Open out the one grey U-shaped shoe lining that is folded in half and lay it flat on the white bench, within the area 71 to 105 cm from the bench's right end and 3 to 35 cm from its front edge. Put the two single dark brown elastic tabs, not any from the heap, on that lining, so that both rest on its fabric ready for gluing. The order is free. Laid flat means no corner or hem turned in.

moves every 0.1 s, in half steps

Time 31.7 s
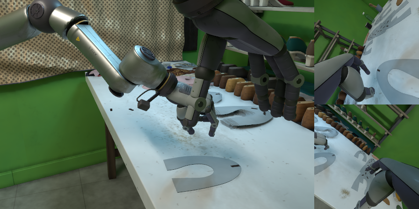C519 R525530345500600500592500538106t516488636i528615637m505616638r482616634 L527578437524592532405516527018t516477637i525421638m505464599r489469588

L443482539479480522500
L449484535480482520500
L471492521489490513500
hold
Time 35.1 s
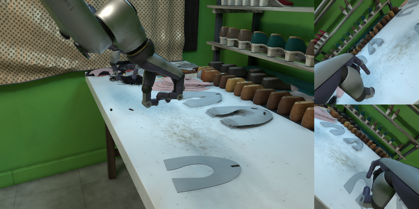C519 R501560429500600499588500547005t517531612i525570613m505536597r489530587 L467560520503599513406507468018t516477637i525421638m506464599r489469588

R478532596t500499500 L443484592497484501500
R476534596501496498500t500498501 L444484590496484501500
R475532597 L446482591496484501500
R475532597502498501500 L445482593496484501500
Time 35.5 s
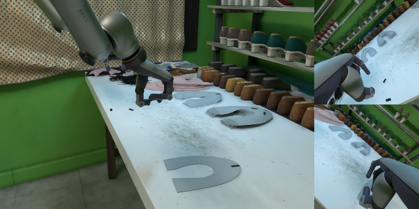C519 R496567450500600499587500549007t517530613i525572614m505537598r489531588 L454557540502600510410506456018t516477637i525421638m505464599r489469588

R475534597502496501500 L443484592496484501500
R476534596 L444484590496484501500
R475534597500496500500 L446484591497484501500
R475534597 L443482592498484499500
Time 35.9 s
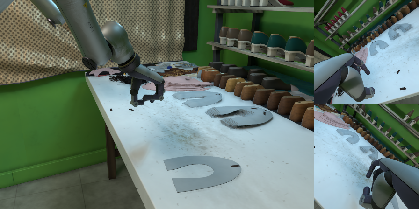C519 R490575472500600499586500551007t517530613i525572614m505537599r489531588 L440553561500600506416504445018t516477637i525421638m505464599r489469588

R474532595501498498500 L444482588498484499500
R473532597501496498500 L445482593497484501500
R475534597 L445482593496484501500
R475534597502496501500 L443482592496484501500
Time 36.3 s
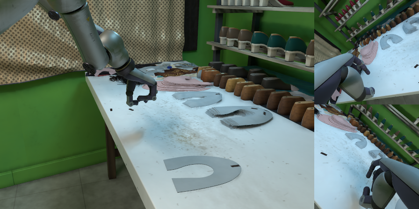C519 R484582493500600499585500553007t517530613i525572614m506537599r489531588 L428549580501600503423503436018t516477637i525421638m506464599r489469588

R473534599 L442482594497484501500
R475534597501498498500 L444484595497484503500
R476532596501496498500 L451484582497486503500
R475534599 L472490547497492501500
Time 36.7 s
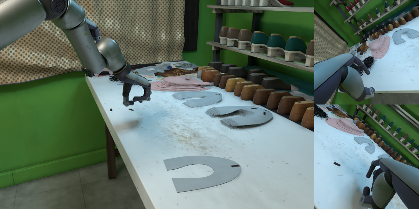C519 R478590514500600500583500555007t517530613i525572614m505537599r489531588 L415546599500600500431500427018t516477637i525421638m505464599r489469588

R475534599501496498500 L490498516
R475534597
R478530590501498498500 L500500500
R487518553
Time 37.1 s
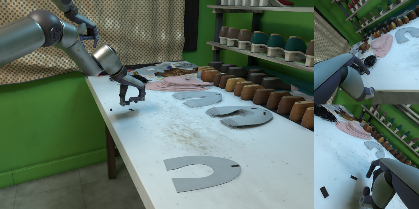C519 R472597535500600500582500557007t517530613i525572614m506537599r489531588 L414545601500600500432500427018t516477637i525421638m506464599r489469588

hold
R501498503
hold
R501502503
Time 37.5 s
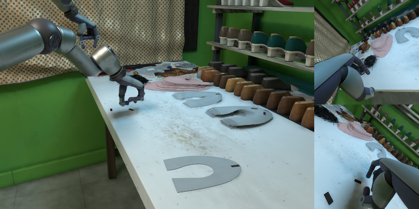C519 R471598537500600500582500557007t517530613i525572614m506537599r489531588 L414545601500600500432500427018t516477637i525421638m506464599r489469588

R500516513
R496532522
R497534520
R499530515
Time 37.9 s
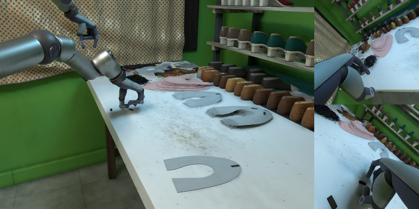C519 R471603540500600500582500557007t517530613i525572614m506537599r489531588 L414545601500600500432500427018t516477637i525421638m506464599r489469588

R499526508
R499520502
R500510500
hold
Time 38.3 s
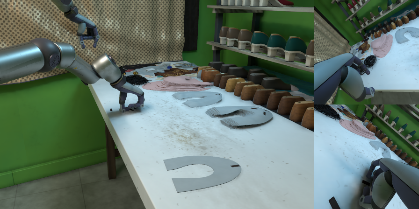C519 R470606541501600500582499557007t517530613i525571613m505537599r489531588 L414545601500600500432500427018t516477637i525421638m505464599r489469588

R500508500499498502500
hold
hold
Rt500503500i500498501
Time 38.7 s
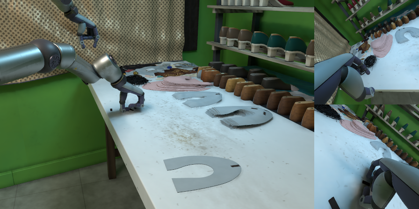C519 R471606542500600500582500558007t517530613i525571613m505537599r489531588 L414545601500600500432500427018t516477637i525421638m506464599r489469588

Rt500505500i500496501
hold
Rt500503500i500496501
Rt500502500i500496501
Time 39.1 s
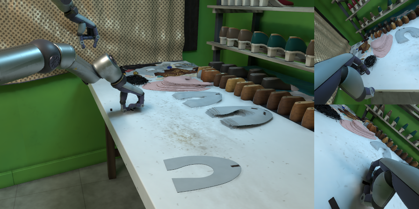C519 R471606542500600500582500558000t517535613i524566613m505537599r489531588 L414545601500600500432500427018t516477637i525421638m505464599r489469588

Rt500502500i500496501
Rt500503500i500496501
Rt500503500i500496501
R499506497t500504500i500496501
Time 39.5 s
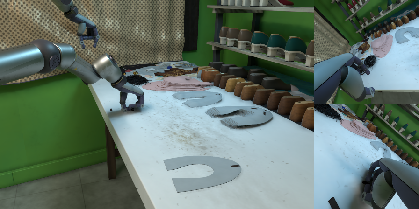C519 R471607542500600500582500558000t517538612i524560613m506537599r489531588 L414545601500600500432500427018t516477637i525421638m505464599r489469588

Ri499496501
Rt500499500i500501500
Rt501501499i500499499m500499497r500499497
Rt501502498m500498495r500498495
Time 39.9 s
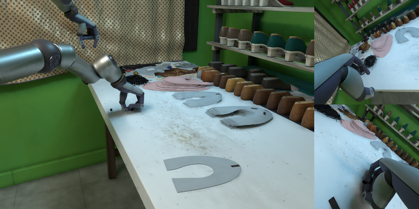C519 R471607542500600500582500558000t517539612i524559613m505536598r489531587 L414545601500600500432500427018t516477637i525421638m506464599r489469588

Rt501503499i500498499m500498495
Rt500502499m500498495r500499495
Rm500498495r500499495
Rm500498495r500499495
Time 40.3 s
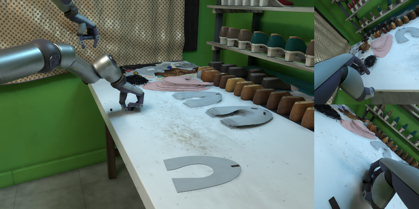C519 R470607542500600500582500558000t518540613i524559613m505534591r489529581 L414545601500600500432500427018t516477637i525421638m505464599r489469588

R499504497m500498495r500499495
R499498497m500499495r500499495
R501490498
R500482500i500497499m500500496r500500497
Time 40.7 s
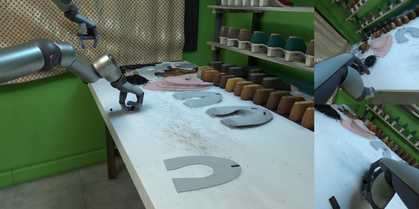C519 R470606541500600500582500558000t517540613i524559613m505532585r489528575 L414545601500600500432500427018t516477637i525421638m505464599r489469588

R503474497t500502499i500496499r500501497
R509458486
R519446471m500500499
R537454445500502500500i500496497
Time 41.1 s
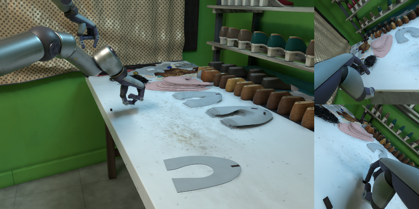C519 R473597538500600500582500558000t517541613i524559615m505532582r489528572 L414545601500600500432500427018t516477637i525421638m505464599r489469588

R549478424
R554492415
R555498414
R556502410
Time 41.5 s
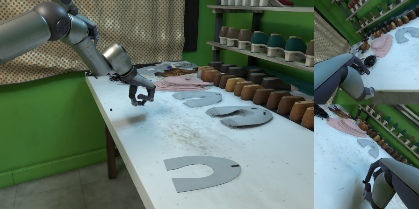C519 R484594521500600500582500557000t517541613i524559615m505532582r489529572 L414545601500600500432500427018t516477637i525421638m505464599r489469588

R556502412500502500500
R557500412
R557500412
R555500414
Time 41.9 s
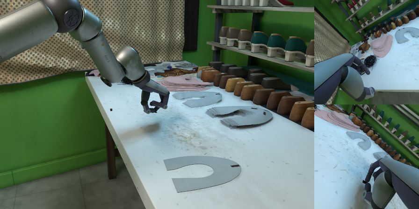C519 R497594502501600500583499556000t517541613i524559615m505532582r489529572 L414545601500600500432500427018t516477637i525421638m506464599r489469588

R555500414499502502500
R557500412
R556502416
R557500412500502500500
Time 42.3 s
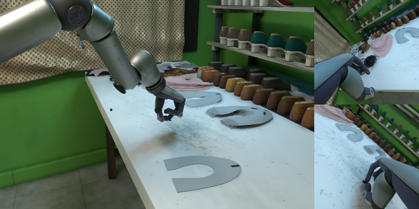C519 R510594483500600500583500556000t517541613i524559615m505532582r489529572 L414545601500600500432500427018t516477637i525421638m505464599r489469588

R555500414
R555500414
R556500416
R557500412500502500500
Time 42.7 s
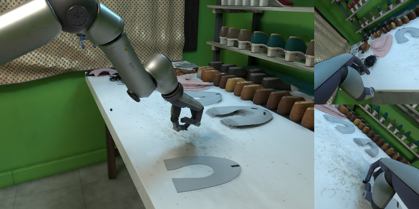C519 R522594464500600500583500555000t517541613i524559615m505532582r489529572 L414545601500600500432500427018t516477637i525421638m505464599r489469588

R554500415
R557500412
R553502417
R548500426500502500500
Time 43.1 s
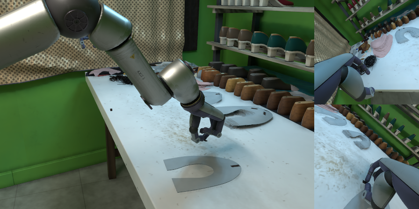C519 R535595446500600500584500554000t517541613i524559615m506532582r489529572 L414545601500600500432500427018t516477637i525421638m505464599r489469588

R542498438
R540502442
R538512442
R538524442
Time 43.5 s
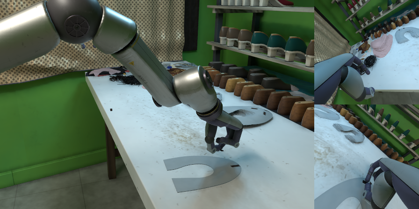C519 R544596433501600501585499553000t517541613i524559615m505532582r489529572 L414545601500600500432500427018t516477637i525421638m505464599r489469588

R532534454t500501499i500495496
R522540470
R512534483
R508526490
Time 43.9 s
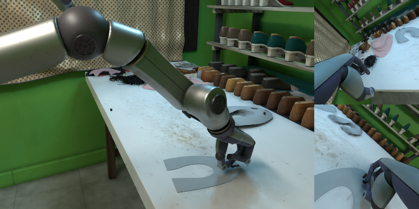C519 R548603425500600500584500554000t517541613i524559615m506532582r489529572 L414545601500600500432500427018t516477637i525421638m506464599r489469588

R503512497
hold
hold
Ri500497497
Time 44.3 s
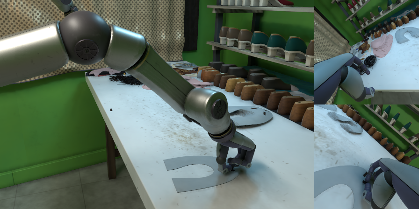C519 R549605425500600500584500554000t517541613i524559615m506532582r489529572 L414545601500600500432500427018t516477637i525421638m506464599r489469588

Rt500501500i500499499
Rt500499500i500501500
Rt500498500i500502500
Rt500497500i500503500
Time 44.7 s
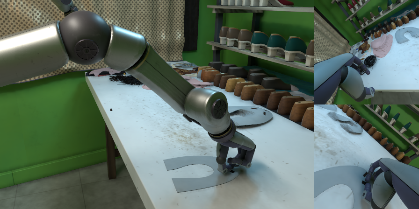C519 R549605425500600500584500554000t517540613i524560614m506532582r489529572 L414545601500600500432500427018t516477637i525421638m506464599r489469588

Rt500494500i501507500m500501507r500500507
Rt500496500m500503510r500501511
Rt500498500m500503512r500501512
R500496500m500503509r500502508
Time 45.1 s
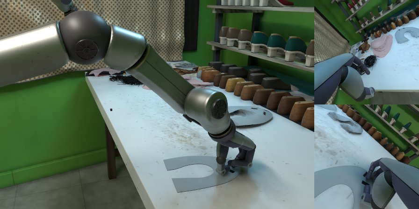C519 R549605425500600500584500554000t517535613i524567615m506534592r489529582 L414545601500600500432500427018t516477637i525421638m506464599r489469588

R496474499m500502506r500501505
R489452502t500497500i501503500r500501503
R477446517499502502500
R465458532499504504500m500500501
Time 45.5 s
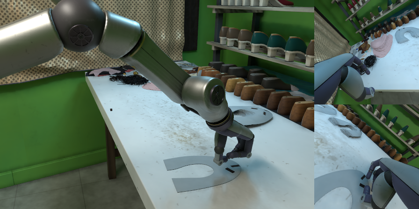C519 R546597426500600500585500553004t517533613i525569615m506536598r489530587 L414545601500600500432500427018t516477637i525421638m505464599r489469588

R452476551496506505500r500500501
R444492565495506507500
R439498574497506508500
R433498580497508509500
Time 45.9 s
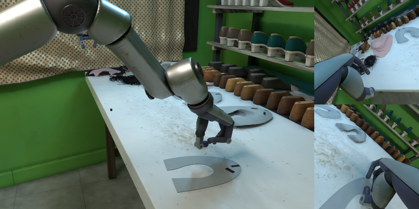C519 R534593439495600497587506549005t517532613i525570615m506536598r489530588 L414545601500600500432500427018t516477637i525421638m505464599r489469588

R432500582497508509500
R432500582497508509500
R432502582498508506500
R431502584499508502500
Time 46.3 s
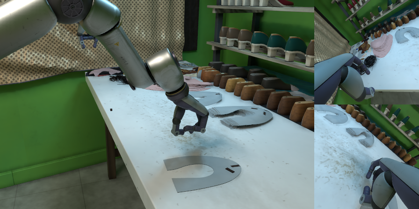C519 R519593457489599495589512544005t517532613i525570615m505536598r489530588 L414545601500600500432500427018t516477637i525421638m506464599r489469588

R430504581500508500500
R430504581501508498500
R430504581501508496500
R428506582501508496500
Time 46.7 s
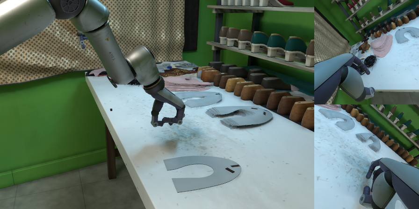C519 R503594474490599495592511538005t517532613i525570615m505536598r489530588 L414545601500600500432500427018t516477637i525421638m505464599r489469588

R429506583501508496500
R430506581501508496500
R430506581501508496500
R433504580501508496500
